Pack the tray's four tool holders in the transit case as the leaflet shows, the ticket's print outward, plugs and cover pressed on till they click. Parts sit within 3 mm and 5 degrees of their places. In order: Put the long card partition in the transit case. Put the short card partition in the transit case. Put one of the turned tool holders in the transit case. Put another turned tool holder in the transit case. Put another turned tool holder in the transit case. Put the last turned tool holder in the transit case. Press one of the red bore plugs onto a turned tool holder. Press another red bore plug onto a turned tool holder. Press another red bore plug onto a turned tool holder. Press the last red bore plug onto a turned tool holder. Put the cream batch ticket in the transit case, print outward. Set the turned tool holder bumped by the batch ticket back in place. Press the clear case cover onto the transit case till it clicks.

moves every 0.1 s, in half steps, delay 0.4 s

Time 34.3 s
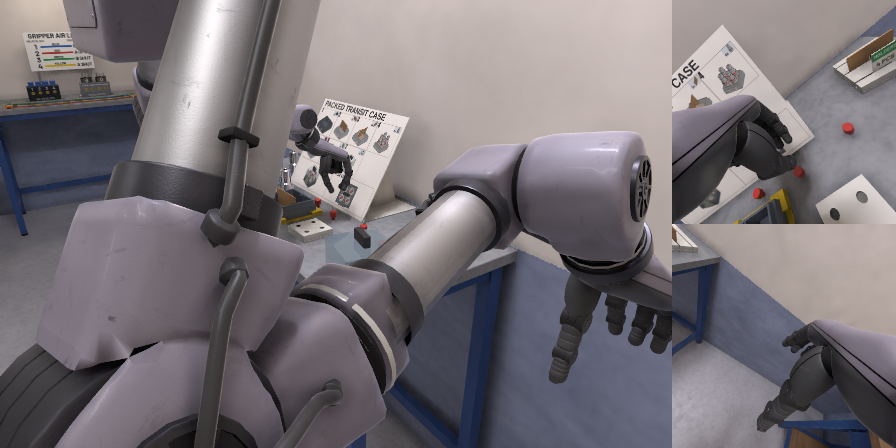C523 R560576347500600500584500554096t515488623i526605624m505606625r484606622l460602603e476537284 L497599542508600503411508454017t515470624i522437625m505437625r489460566l473462559e417541472

L589498447501506502500
L591500446
L592498447502504499500
L589500449502506499500
L583502452500506500500
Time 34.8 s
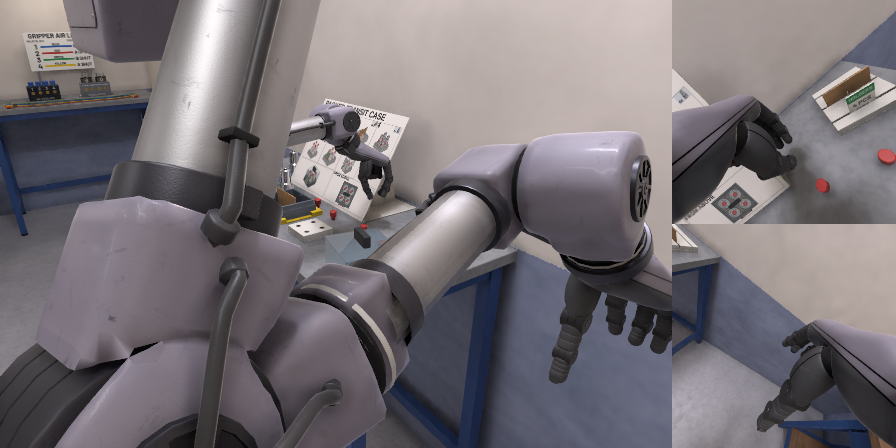C523 R560576347500600500584500554096t515488623i526605624m505606625r484606622l460602603e476537284 L522599528507600503409508459017t515470624i522437625m505437625r489460566l473462559e439549461

L567508460500504500500
L549518470
L527522482
hold
hold
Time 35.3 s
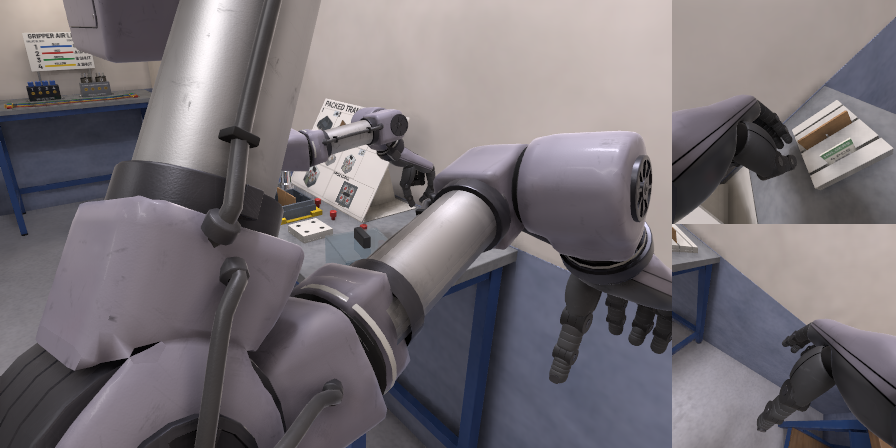C523 R560576347500600500584500554096t515488623i526605624m505606625r484606622l460602603e476537284 L546599514507600503407508464017t515470624i522437625m505437625r489460566l473462559e460549451

hold
hold
L501512502500502500500
L500522504
L500528504
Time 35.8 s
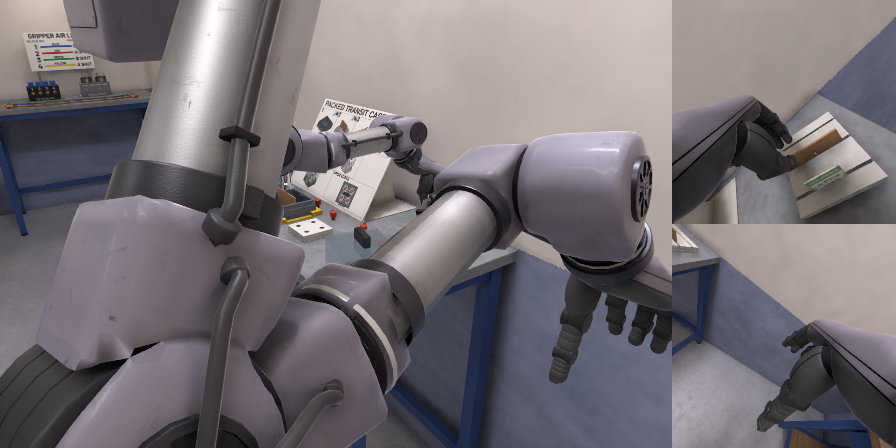C523 R560576347500600500584500554096t515488623i526605624m505606625r484606622l460602603e476537283 L553602510507600503407508464017t515470624i522437625m505437625r489460566l473462559e466548448

L499530503t500498500i500502500m500501500
L500530500t500495500i500505500m500505500
L499524498
L500514500t500496500i500505500m500505500
L500504500t500496500i499505500m500505500
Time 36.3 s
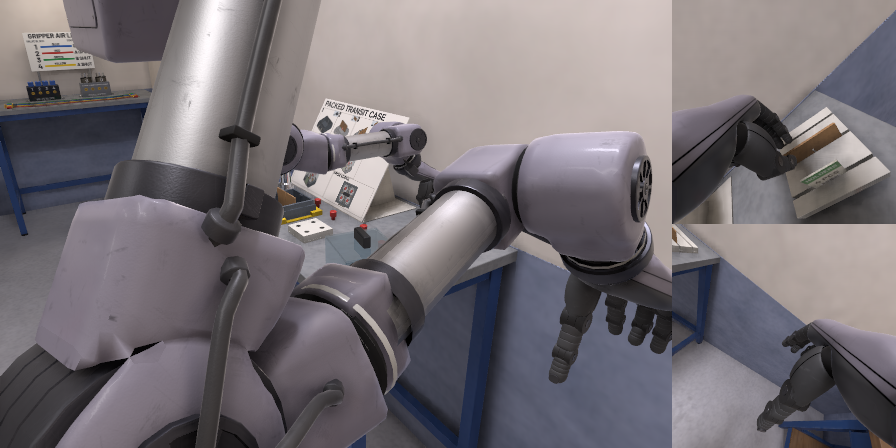C523 R560576347500600500584500554096t515488623i526605624m505606625r484606622l460602603e476537283 L553606510507600503407508465017t515470624i522437625m505437625r489460566l473462559e467547449

Lt500496500i500505500m500505500
Lt500496500i499506500m500505500
Lt500496500m500505500
Lt500497499i500502499m500501499
Lt501492497i500504498m500503498r500500499l500500499
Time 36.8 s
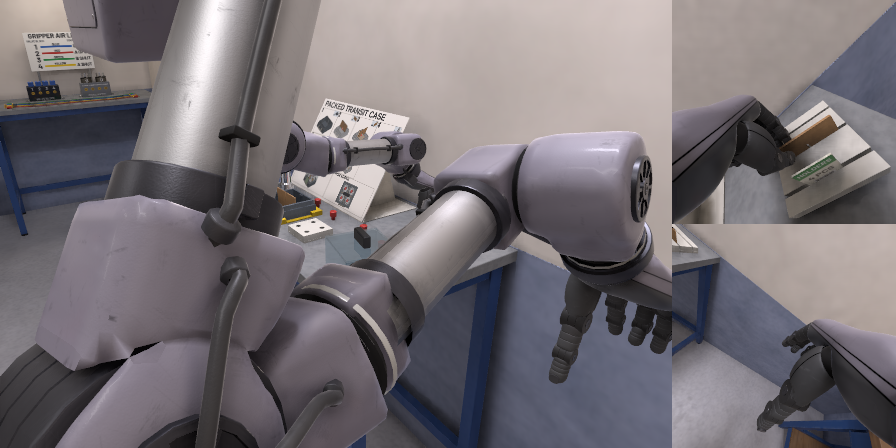C523 R560576347500600500584500554096t515488623i526605624m505606625r484606622l460602603e476537283 L553611510507600503407508465004t515463624i521444626m505444625r489460566l473462559e468547449

Lt502486495i500506497m500505497r500500497l500500497
Lt502486495i499507497m500506497
Li499508497m500507497r500500497
L500496500r500500497l500500498
L500474500l500500498
